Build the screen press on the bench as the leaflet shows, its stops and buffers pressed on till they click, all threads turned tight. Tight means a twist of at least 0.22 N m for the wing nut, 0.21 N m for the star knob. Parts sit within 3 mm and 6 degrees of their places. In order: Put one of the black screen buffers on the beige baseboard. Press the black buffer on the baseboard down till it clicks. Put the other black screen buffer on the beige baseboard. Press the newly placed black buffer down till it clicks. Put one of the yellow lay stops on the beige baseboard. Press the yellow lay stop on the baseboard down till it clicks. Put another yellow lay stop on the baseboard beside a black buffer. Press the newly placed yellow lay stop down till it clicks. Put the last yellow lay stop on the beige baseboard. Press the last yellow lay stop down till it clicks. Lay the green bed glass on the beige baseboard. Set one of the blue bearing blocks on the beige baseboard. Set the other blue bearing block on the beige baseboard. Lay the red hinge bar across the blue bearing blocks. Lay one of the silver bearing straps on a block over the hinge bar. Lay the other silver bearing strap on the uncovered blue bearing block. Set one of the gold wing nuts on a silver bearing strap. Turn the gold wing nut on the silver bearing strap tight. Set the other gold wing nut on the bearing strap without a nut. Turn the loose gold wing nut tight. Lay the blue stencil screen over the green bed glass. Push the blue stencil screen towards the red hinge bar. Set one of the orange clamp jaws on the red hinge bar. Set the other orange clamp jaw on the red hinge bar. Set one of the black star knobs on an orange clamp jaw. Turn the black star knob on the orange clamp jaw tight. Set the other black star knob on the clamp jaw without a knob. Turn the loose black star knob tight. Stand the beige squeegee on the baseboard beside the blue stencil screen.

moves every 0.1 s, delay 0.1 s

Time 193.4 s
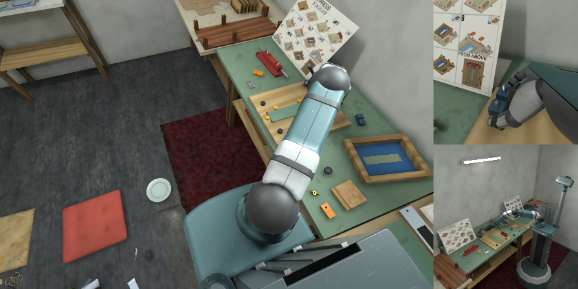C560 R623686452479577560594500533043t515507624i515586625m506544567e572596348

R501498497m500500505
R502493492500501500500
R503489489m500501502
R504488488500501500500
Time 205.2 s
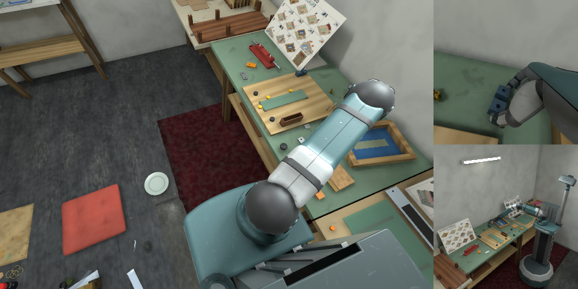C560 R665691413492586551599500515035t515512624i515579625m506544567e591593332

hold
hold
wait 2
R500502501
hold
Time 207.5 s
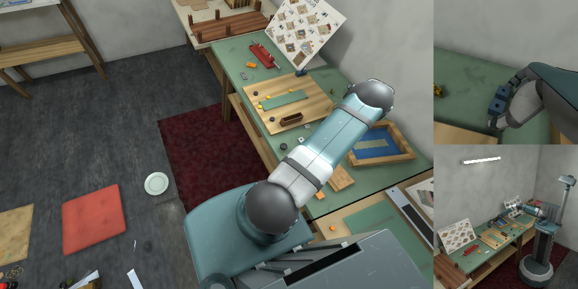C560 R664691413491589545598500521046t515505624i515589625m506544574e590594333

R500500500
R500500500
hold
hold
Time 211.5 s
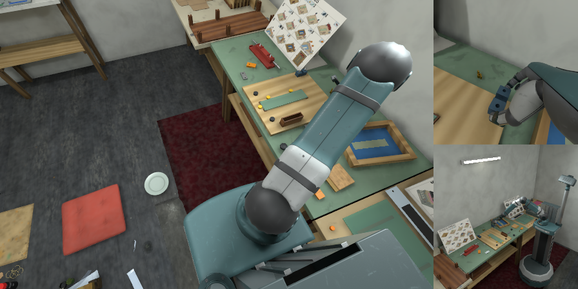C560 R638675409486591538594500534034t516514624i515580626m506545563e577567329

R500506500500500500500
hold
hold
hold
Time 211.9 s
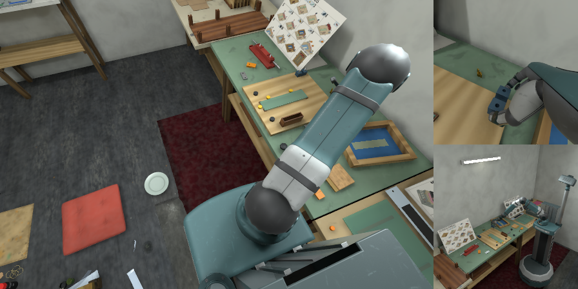C560 R638677409486591538594500534034t516513624i515579626m506545563e578569330

R500506500
R500511500
R500514500
R500514500
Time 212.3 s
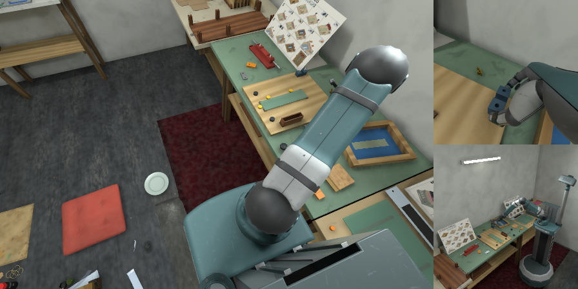C560 R638680409486591538594500534034t516513624i515579626m506545563e579570330

R499514500
R500512500
R500510500
R500509500
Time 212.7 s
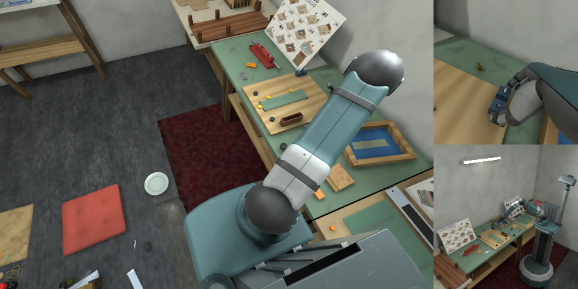C560 R638685409486591538594500534034t515514624i515580626m506545563e580573332

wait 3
Rt501506500i500494500
Rt501500500i500499500
Rt500498500i500502500
Rt500496500i500504500
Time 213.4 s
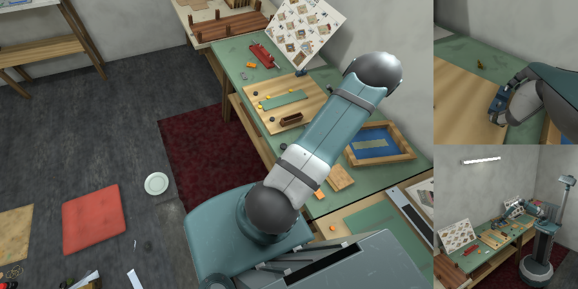C560 R638686409486591538594500534035t515513624i515580626m506545563e580575332

Rt500494500i500506500m500499503
Rm500499506
Rt500497500
R500502500m500500506
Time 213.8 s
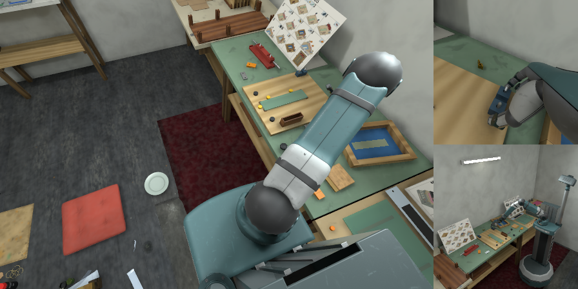C560 R638686409486591538594500534042t515508624i515586626m507544566e580575332

R501498498m500500506
R502490494500501500500t500501500
R503484490500502500500
R504482489
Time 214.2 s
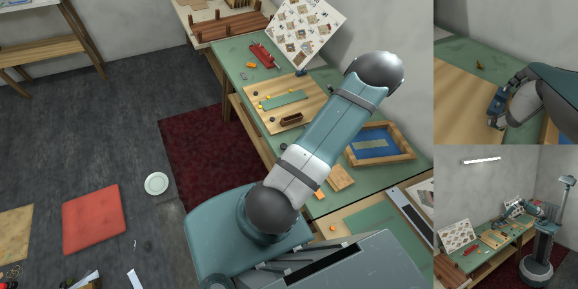C560 R638684408486591539594500533044t515507624i515587626m506544573e580573331

R503486492500501500500
R501494496
hold
hold
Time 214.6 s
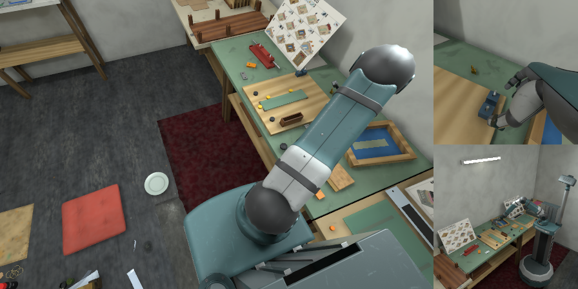C560 R639678405487591539595500532043t515507624i515587626m506544574e579568329

hold
R500491500t500510500i500491500
R500481500
R500473500i500491500
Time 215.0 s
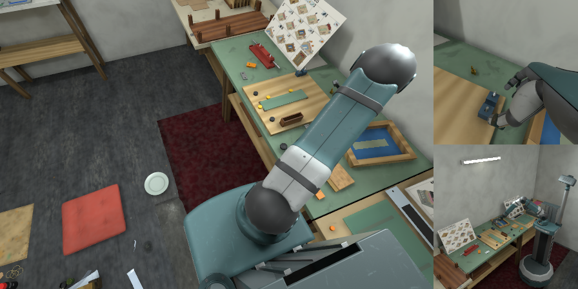C560 R639676405487591539595500532037t515511625i515582626m506544574e579567328

R500471500i500497499
R500474500i500498500
R500482500i500496499
R500491500t500499500i500499500
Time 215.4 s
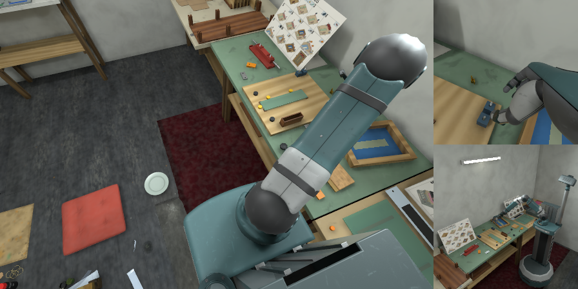C560 R639665405487591539595500532028t515517624i515577626m506544574e576561325

Rt501500500
Ri500502500
Rt500501500
hold
B504500500
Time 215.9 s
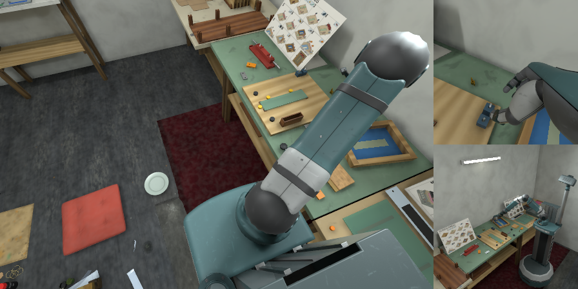C560 R639663405487591539595500532028t515517624i515576625m506544574e575559324

B511500500
B520500500
B528500500
B535500500
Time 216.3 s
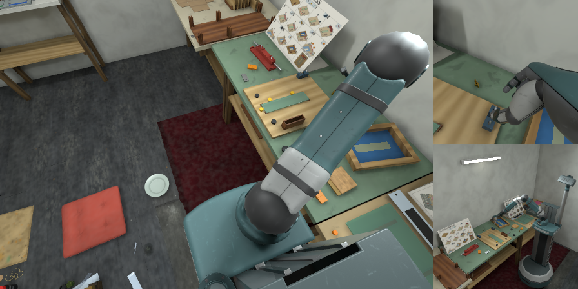C560 R639663405487591539595500532028t515518624i515576625m506544574e575559323

B542500500
B549500500
B556500499
B561500499
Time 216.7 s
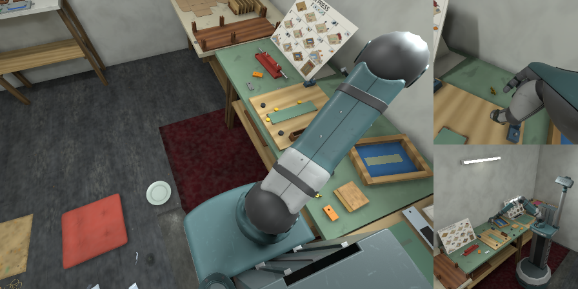C560 R639663405487591539595500532028t515518624i515576625m506544574e576559321

B565500499
B569500499
B572500499
B574500499
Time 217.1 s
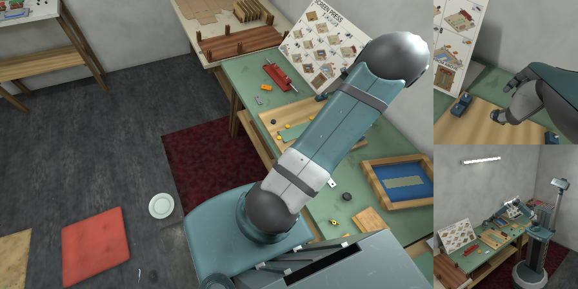C560 R639663405487591539595500532028t515518624i515576625m506544574e576559321

B574500499
B575500499
B574500499
B571500499
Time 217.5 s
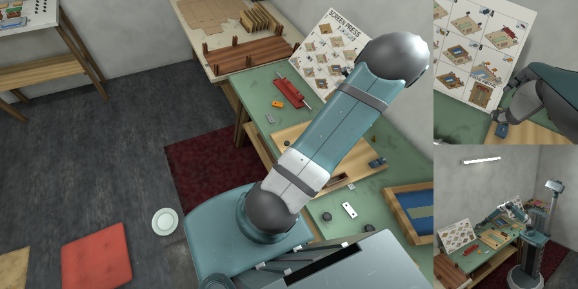C560 R639663405487591539595500532028t515518624i515576625m506544574e576559320

B568500499
B564500500
B560500500
B554500499
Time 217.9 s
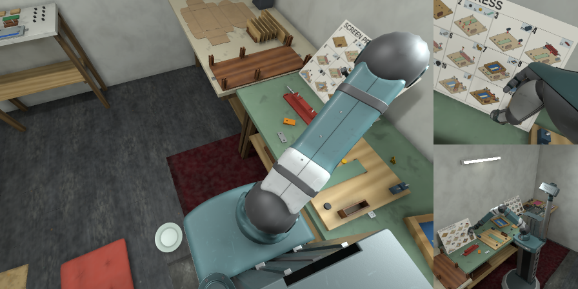C560 R639663405487591539595500532028t515518624i515576625m506544574e576559321

B548500499
B542500499
B534500500
B526500500
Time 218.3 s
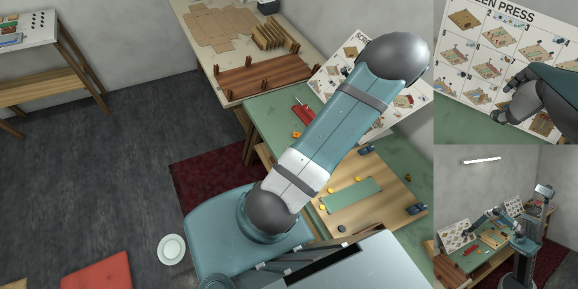C560 R640663404487591539595500532028t515518624i515576625m506544574e576559322

B518500500
B510500500
hold
hold
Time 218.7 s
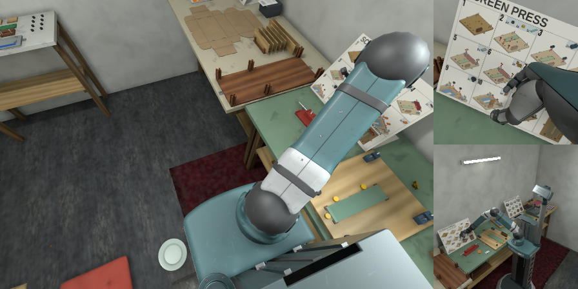C560 R640663404487591539595500532028t515518624i515576625m506544574e575559323

hold
hold
hold
hold
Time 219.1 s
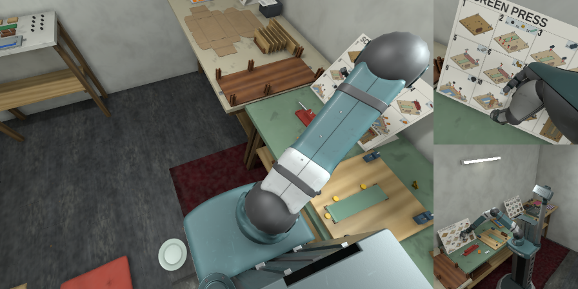C560 R639663405487591539595500532028t515518624i515576625m506544574e575559324

R493503492499499500500
R485507483498498499500
R477515473497497499500
R471523466496496499500
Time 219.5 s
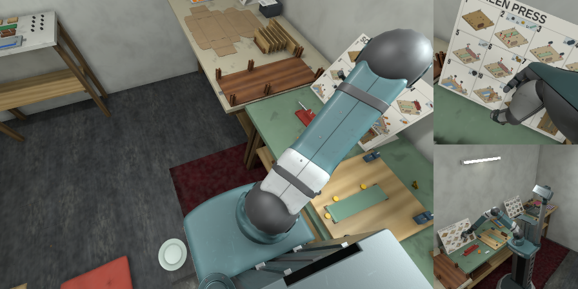C560 R635665400487592537594499534028t515518624i515576625m506544574e574558322

R469528464496496499500
R470529466496496499500
R477526474497497499500
R485521482497498499500
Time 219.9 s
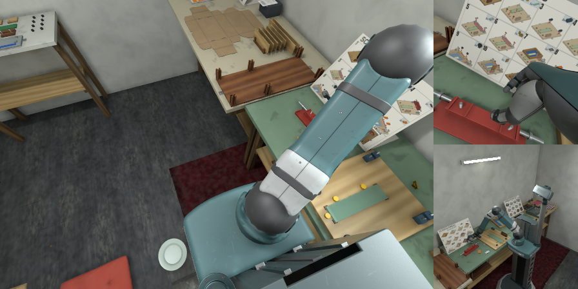C560 R623676385487594531592500539028t515518624i515576625m506544574e572555320

R492513491498499500500
hold
hold
R500501501500500500500
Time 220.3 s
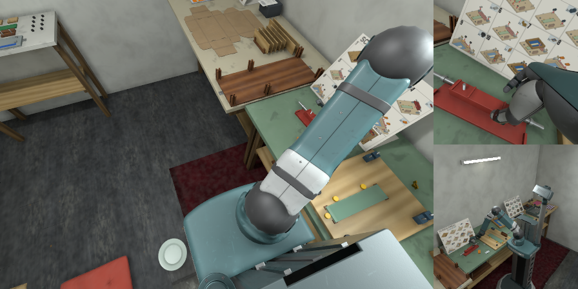C560 R620680382487595529592500540028t515518624i515576625m506544574e573555321

R500502501
R497506506500499500500
R494511510500497500500
R494514511
R495514509500498500500
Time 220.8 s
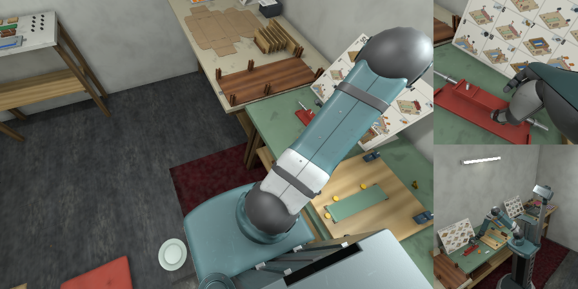C560 R619682384487595529591500542028t515518624i515576625m506544574e573557323

R496514506
R497513505500499500500
R499509503
hold
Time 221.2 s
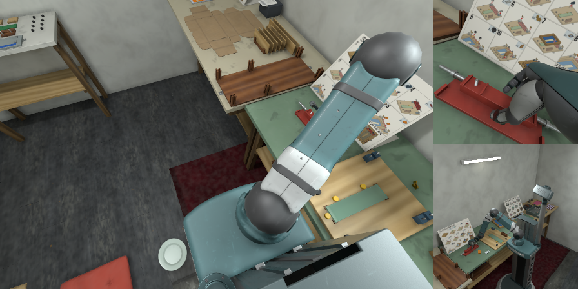C560 R618688387486595529590500544028t515518624i515576625m506544574e574561326

hold
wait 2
Rt500505500i500495500
hold
Rt500505500
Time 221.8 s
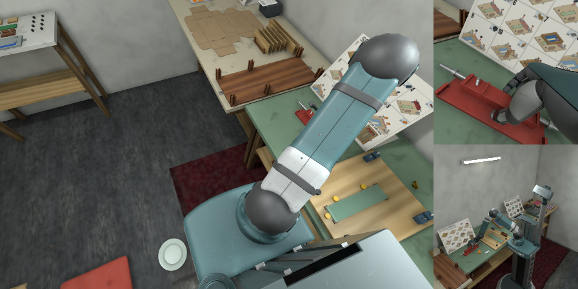C560 R618688387486595529590500544026t515518625i515576625m506544574e574562327

Rt500505500i500496500
Rt500504500i500496500
Rt500504500i500496500
Rt500505500i500496500
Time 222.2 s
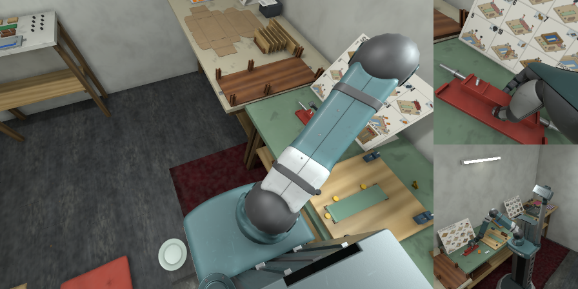C560 R618688387486595529590500544017t515524625i515570625m507544574e574562327

Rt500500499i500496500
Rt500499500i500495500
R500501500t500508498i501494498
Rt502521495i503484495m500500497
Rt503531489i504475490
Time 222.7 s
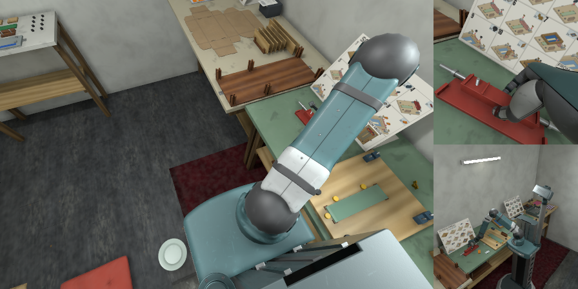C560 R618688387486595529590500544015t515525624i515566625m507544574e574562327

Rt503532488i504472489m500500497
Ri505471488m500500497
Ri503471488m500500497
Rm500500497
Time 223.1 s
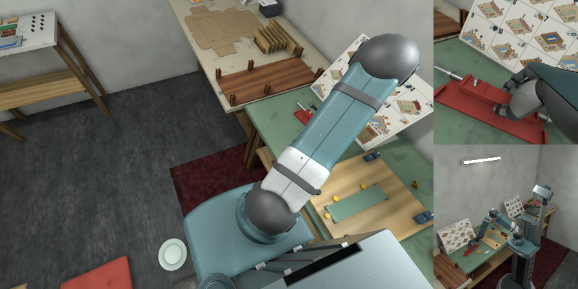C560 R617689387486595529590500544011t515529624i520566625m507544570e574562327

Rt506530488m500500497
hold
Rt506529489m500500497
hold
R500500500m500500497
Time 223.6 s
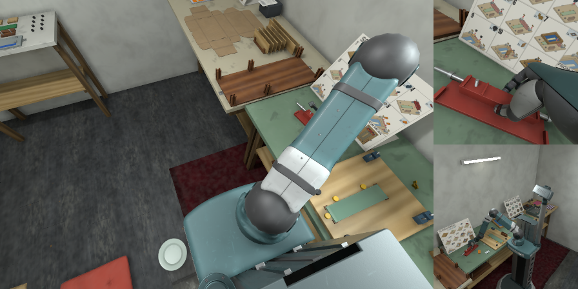C560 R617688387486595528590500544011t514529624i517566625m507544565e574562327

hold
hold
R500491500
R500481500
R500472500t507530488m500501500
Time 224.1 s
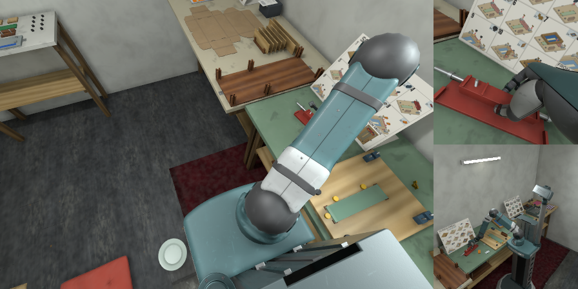C560 R617687387486595528590501544011t514529624i517566625m507544563e574561326

R500466500
R501460500
R500459500
R499465500
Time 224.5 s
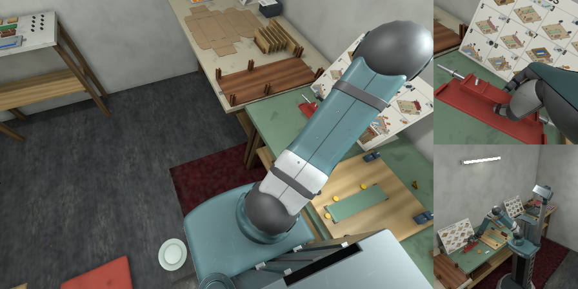C560 R618674387486595529590500544012t516529624i517566625m507545563e569552320

R499474500
R500486501
hold
hold
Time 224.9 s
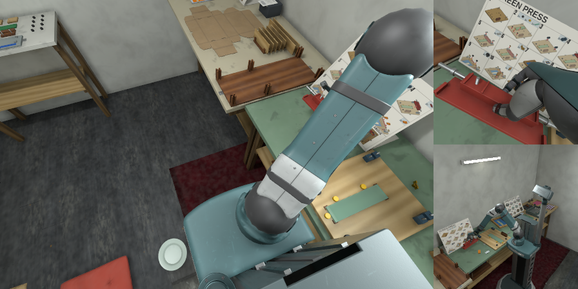C560 R618663387486595529590500544012t517529624i517566625m507545563e564546315

hold
hold
B495500500
B485500500
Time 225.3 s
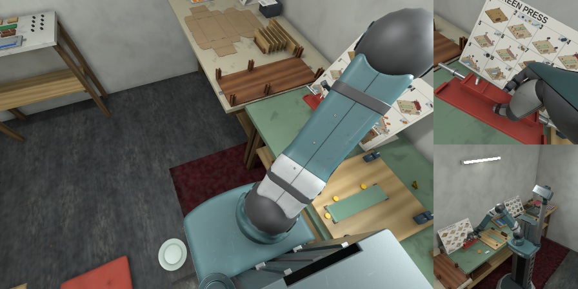C560 R618663387486595528590500544012t517529624i517566625m507545563e564546315

B473500500
B462500500
B453500500
B445500500
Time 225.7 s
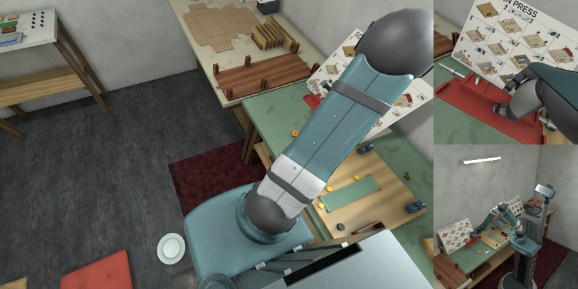C560 R618663387486595528590500544012t517529624i517566625m507545563e563546317

B438500499
B433500499
B431500500
B430500500
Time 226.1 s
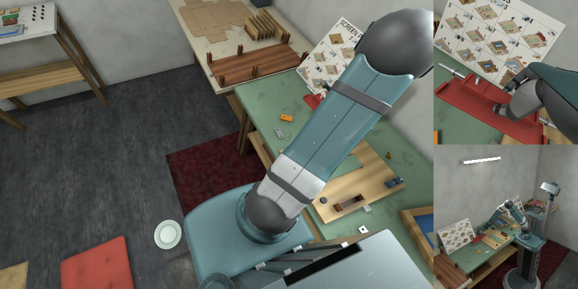C560 R618663387486595528590500544012t517529624i517566625m507545563e563546318

B431500500
B434500499
B439500499
B445500500
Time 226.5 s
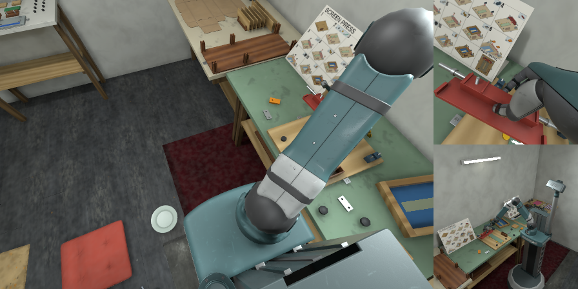C560 R618663387486595529590500544012t517529624i517566625m507545563e563546318

B454500500
B463500500
B474500500
B485500500
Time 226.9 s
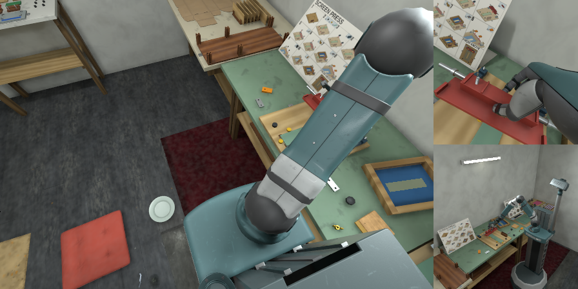C560 R617663387486595529590500544012t517529624i517566625m507545563e563546317

hold
hold
hold
hold
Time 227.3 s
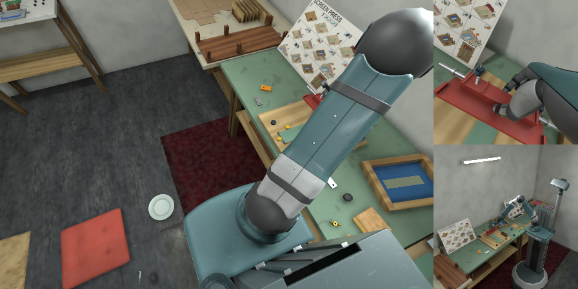C560 R618663387486595528590500544012t517529624i517566625m507545563e564546314

hold
hold
R507501502500501500500
R517504504501503500500
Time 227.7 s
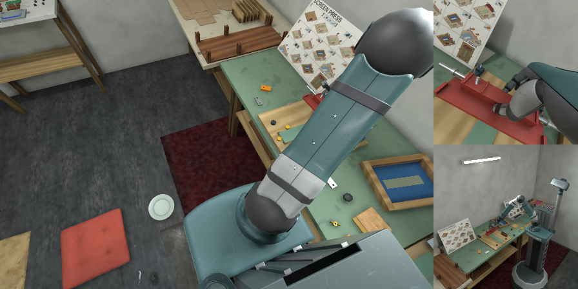C560 R618663387486595528590500544012t517529624i517566625m507545563e564546315

R528512508501504501500
R536519510501505501500
R538523511501506501500
R536524509502506500500t505530488
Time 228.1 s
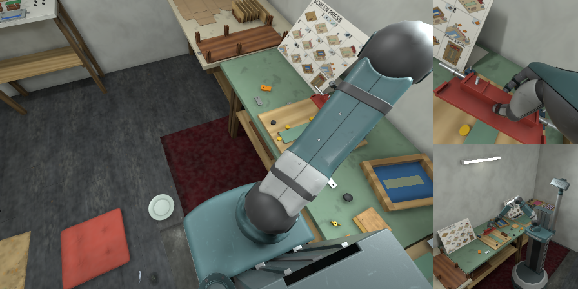C560 R630668391487594530592501538012t517529624i517566625m507545563e570552319

R528521506502504500500
R519517504501503500500
R510509501
hold
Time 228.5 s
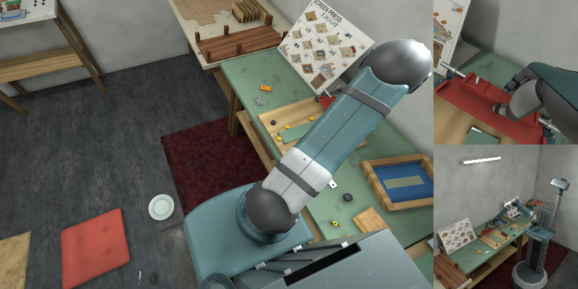C560 R640677394488594532594501533012t518529624i517566625m507545563e578562323

R500499499
hold
hold
hold
R499503499500499499500
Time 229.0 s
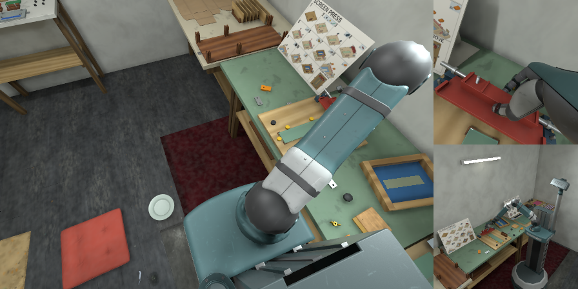C560 R641677394488594533594501533012t518529624i517566625m507545563e579563323

R498506498500498498500
R498509499500498498500
R499510500
R499509500
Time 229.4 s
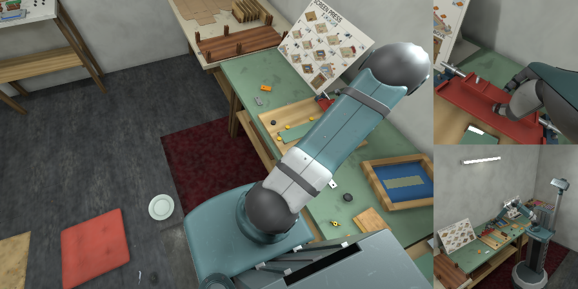C560 R640680393489594532594499535012t518529624i517566625m507545563e580564324

R500507500
hold
hold
hold
